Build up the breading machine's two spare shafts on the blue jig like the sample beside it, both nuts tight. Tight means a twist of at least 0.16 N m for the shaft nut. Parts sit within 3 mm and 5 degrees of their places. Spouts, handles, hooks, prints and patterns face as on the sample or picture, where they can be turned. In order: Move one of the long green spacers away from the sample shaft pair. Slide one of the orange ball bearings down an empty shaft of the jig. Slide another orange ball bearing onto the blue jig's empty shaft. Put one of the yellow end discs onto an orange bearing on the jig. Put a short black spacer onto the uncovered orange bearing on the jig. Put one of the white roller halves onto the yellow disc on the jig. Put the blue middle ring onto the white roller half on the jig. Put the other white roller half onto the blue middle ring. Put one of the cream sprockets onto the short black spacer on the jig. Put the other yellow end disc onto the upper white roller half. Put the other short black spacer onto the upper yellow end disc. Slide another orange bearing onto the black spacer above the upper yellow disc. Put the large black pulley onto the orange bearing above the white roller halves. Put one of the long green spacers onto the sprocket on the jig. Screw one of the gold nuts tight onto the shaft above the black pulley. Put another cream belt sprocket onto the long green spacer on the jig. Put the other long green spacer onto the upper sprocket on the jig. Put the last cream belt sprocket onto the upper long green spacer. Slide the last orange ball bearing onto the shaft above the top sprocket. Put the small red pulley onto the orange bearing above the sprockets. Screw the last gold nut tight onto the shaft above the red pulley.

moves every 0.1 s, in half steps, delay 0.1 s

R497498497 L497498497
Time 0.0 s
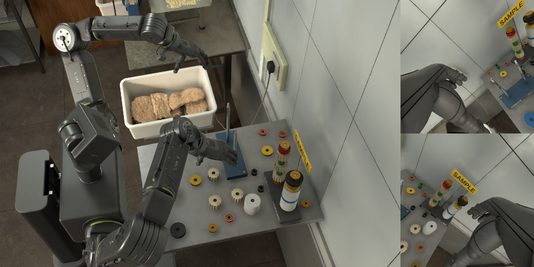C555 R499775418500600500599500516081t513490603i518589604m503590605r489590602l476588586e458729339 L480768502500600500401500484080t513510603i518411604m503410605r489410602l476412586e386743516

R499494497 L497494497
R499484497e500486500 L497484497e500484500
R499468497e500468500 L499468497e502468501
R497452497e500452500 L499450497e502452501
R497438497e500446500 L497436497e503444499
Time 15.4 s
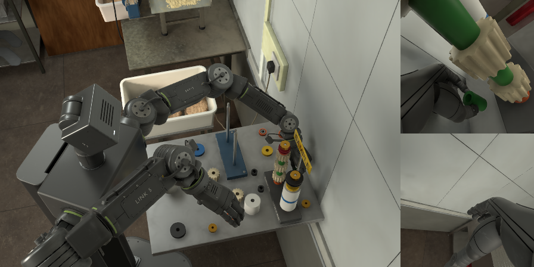C555 R501743364500600500594500465081t513490603i518589604m503590605r489590602l476588586e426698317 L571854460505600496455506589008t512475604i513446605m506463557r492467551l482467546e497776501

L432414591500512500500m500500498r500500498l500499498
L418416579502512501500m500500498r500500498
L402422544500514500500
L389432507499514502500
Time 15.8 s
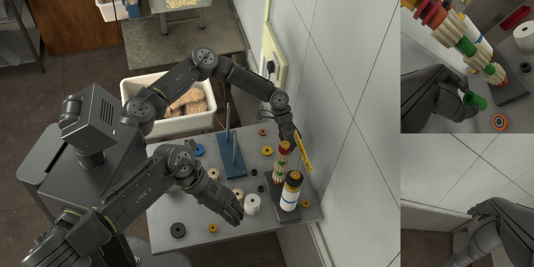C555 R501743365500600500594500465081t513490603i518589604m503590605r489590602l476588586e426698317 L559840474505600496461506592008t512475604i513446605m506463554r492467549l482466544e483769513

L383444465499516502500m500499499r500499499l500499499
L381456432499516502500
L386466410499514502500
L389476396499514502500
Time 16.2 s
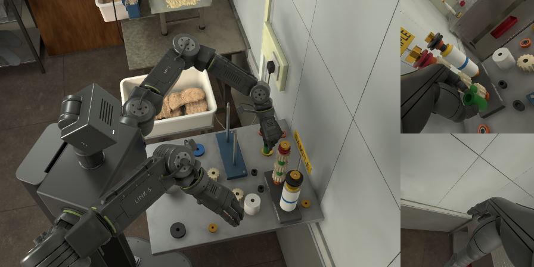C555 R501743364500600500594500465081t513490603i518589604m503590605r489590602l476588586e426698317 L540833466505600496469506595009t512475604i513446605m506462553r492466548l482465543e471765520

L396484390499512502500r499499499l500500499
L397494387499512502500
L401502384497510501500
L401510382497510501500
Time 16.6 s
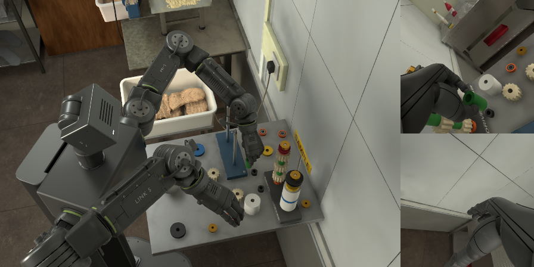C555 R501743364500600500594500465081t513490603i518589604m503590605r489590602l476588586e426698317 L524831449504600496475505597009t512475604i513446605m506462553r491465547l482465543e468764521

L403522383497510501500
L404534387497510501500
L404548392497510501500
L406558397498508499500e573542459
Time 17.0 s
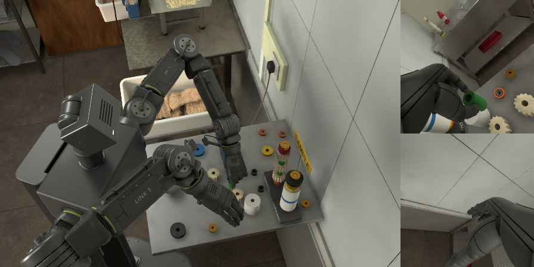C555 R501743364500600500594500465081t513490603i518589604m503590605r489590602l476588586e426698317 L507838428503600496480505598009t512475604i513446605m506462553r491465547l482465542e475768518

L409570405498508499500
L412576410498506499500
L417580418498506499500
L423578425
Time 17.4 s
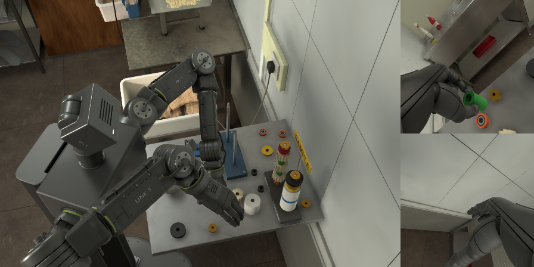C555 R501743364500600500594500465081t513490603i518589604m503590605r489590602l476588586e426697317 L494849416503600495484505599009t512475604i513446605m506462553r491465547l482465542e487778509

L434570439498504499500
L445558449
L459542464
L469528474t503486496r500499500
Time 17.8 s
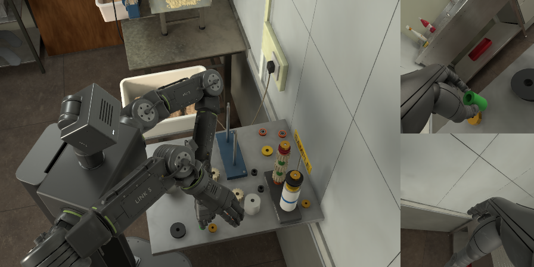C555 R501743364500600500594500465081t513490603i518589604m503590605r489590602l476588586e426697317 L485860407503600495486506599009t512475604i513446605m506462553r491465547l482465542e491791501

L482516486
hold
hold
hold
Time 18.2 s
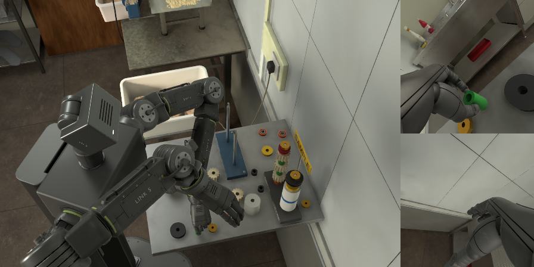C555 R501743364500600500594500465081t513490603i518589604m503590605r489590602l476588586e426697317 L483862405503600495486506599009t514475604i513446605m506462553r491464547l482465542e491794499

hold
hold
L498500499
hold
L497500501
L497500501
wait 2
L498508499
L498514499
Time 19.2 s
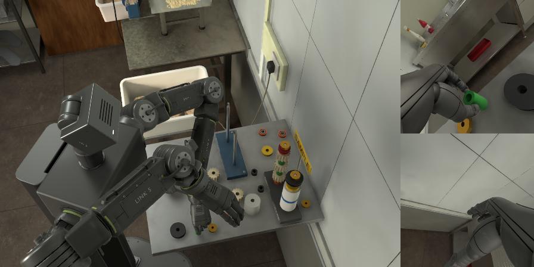C555 R501743364500600500594500465081t513490603i518589604m503590605r489590602l476588586e426697317 L483862405503600495486506599009t514475604i513446605m506462553r491464547l482465542e491794499

L498518499
L498514499
L498510499
hold
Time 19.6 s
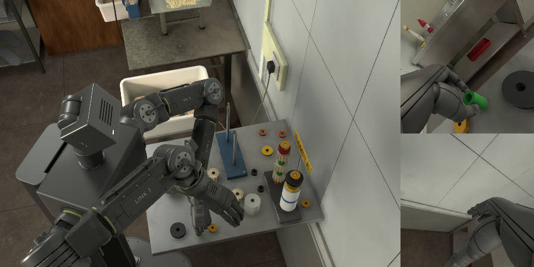C555 R501743364500600500594500465081t513490603i518589604m503590605r489590602l476588586e426697317 L483865405503600495486506599009t514475604i513446605m506462553r491464547l482465542e491795499

hold
hold
hold
L498498499t501493498i501506498
L498496499t501500500i500501500
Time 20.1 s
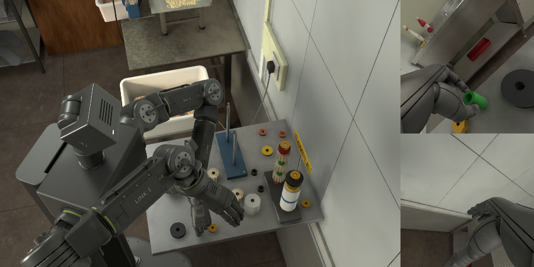C555 R501743364500600500594500465081t513490603i518589604m503590605r489590602l476588586e426697317 L483865405503600495486506599009t514476604i513445605m506462553r491464547l482465542e491795499

Lt500501500i500499500
Lt500502500i500499500
L498496499t500502500i500498500
L498494499t500502500i500497500
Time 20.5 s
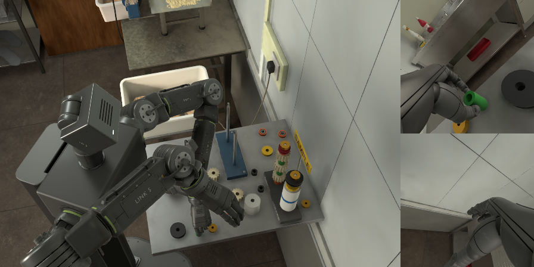C555 R501743364500600500594500465081t513490603i518589604m503590605r489590602l476588586e426697317 L483865405503600495486506599013t514478604i513443605m506462553r491464547l482465542e491795499

L498490499t500509500i500491500m500501503r500500502l500501503e510490497
L498482499t499509500m500500505r500501503e510488497
L499470497499502502500m500500505r500503504l501501505
L502456494501502503500m500500505r500501505l500501502
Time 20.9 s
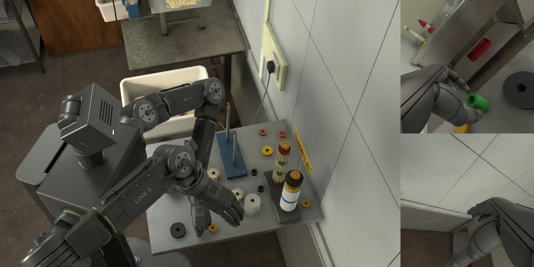C555 R501743364500600500594500465081t513490603i518589604m503590605r489590602l476588586e426698317 L483863405503600495486506599025t513486604i513435605m506462558r492466550l482466546e492793499

L516440483502502505500i500499500m500501504r500500503l500500501
L527426466501500507500m500501503r500499503l500500501
L531422441500498511500r500500502
L523426418500496511500
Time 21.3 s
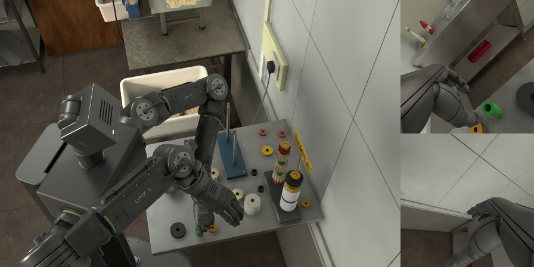C555 R501743364500600500594500465081t513490603i518589604m503590605r489590602l476588586e426698317 L486852401499600495486505599026t513488604i513434605m506464562r492466554l482467548e497789496

L506434395500496511500l500500501
L492444382501494509500r500500501l500500501
L487450380499492508500e557518376
L487458389500492506500l501500501
